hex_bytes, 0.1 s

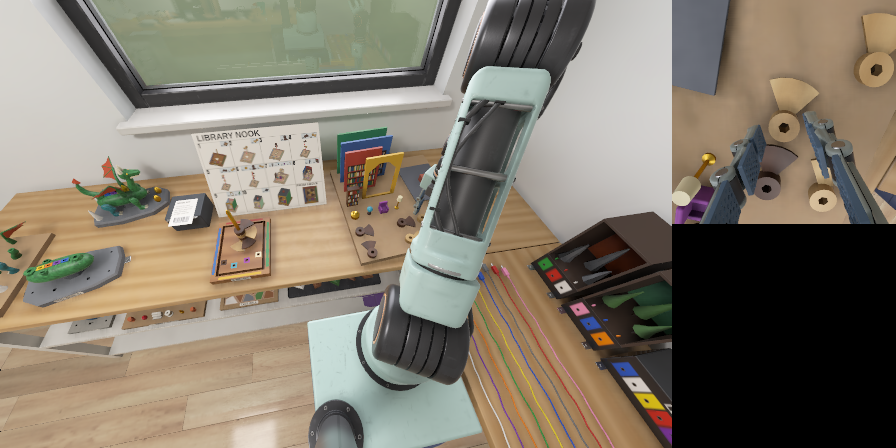R 318 639 492, 0 100 0, 70 0 -72, 44. Base. Head -10 55. Camera 1480, 0 82 57, 100 0 0

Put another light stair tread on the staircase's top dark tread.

80280181E800800800ADC800800800800800
